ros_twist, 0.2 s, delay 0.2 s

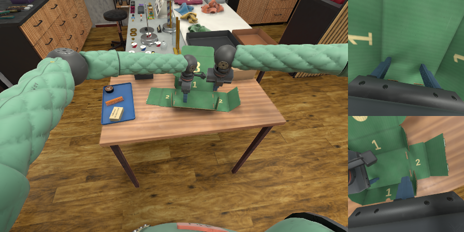R 747 -265 132, 26 -6 -96, -20 -98 1, 0. L 829 -134 15, 0 0 -100, -97 23 0, 76. Head -5 50. Camera 140 -9 669, 63 -5 -77, -8 -100 0

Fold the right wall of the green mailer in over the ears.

right_twist: {linear: {x: -0.083, y: 0.220, z: 0.006}, angular: {x: -0.06, y: -0.17, z: 0.01}}
right_gripper: {position: 0.000}
left_twist: {linear: {x: 0.000, y: 0.001, z: 0.000}, angular: {x: 0.00, y: 0.00, z: 0.00}}
left_gripper: {position: 0.077}
head: {pan: 0.00, tilt: 0.00}
